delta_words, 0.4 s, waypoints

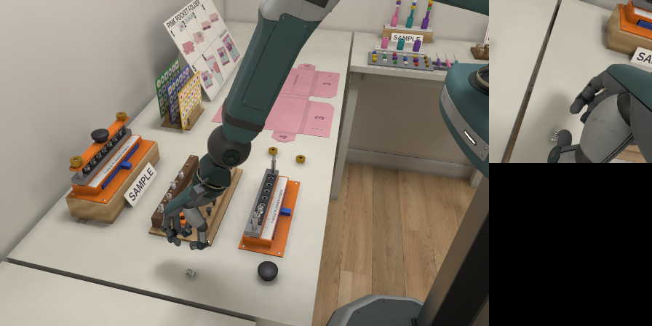R -114 609 524, 7 90 -43, -82 30 49, 16, tips 17 25 106, 17 67 108, 6 44 74. Base. Camera 1486, 0 60 80, 100 0 0

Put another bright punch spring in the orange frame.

R left 3 down 10 away 1 tipaway 18 ccw 33 tipleft 11 close 6t500504499i500498499m500500500 B500500500
